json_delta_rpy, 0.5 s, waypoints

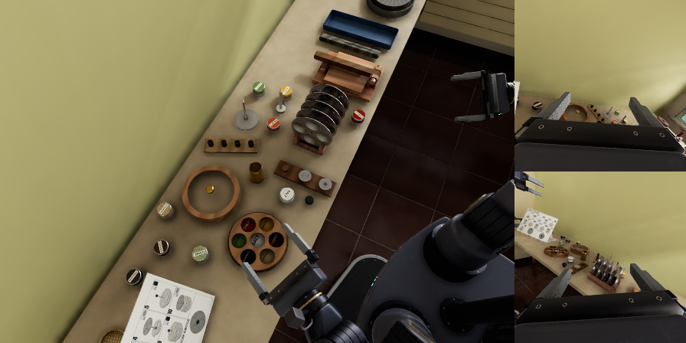R 310 -467 311, 74 66 -9, 64 -67 37, 110. L 417 248 438, 98 -20 -8, -15 -90 41, 110. Base. Camera 294 349 1138, 33 -28 -90, -74 -67 -6

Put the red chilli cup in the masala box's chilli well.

{"right": {"position": {"x": 0.6, "y": 0.9, "z": 0.2}, "rotation": {"roll": -0.1, "pitch": -0.1, "yaw": 0.0}}, "left": {"position": {"x": 0.8, "y": 0.8, "z": -0.4}, "rotation": {"roll": -0.1, "pitch": -0.1, "yaw": 0.0}}, "base": {"forward": 37.1, "left": -58.3, "turn_left": 4.6}}
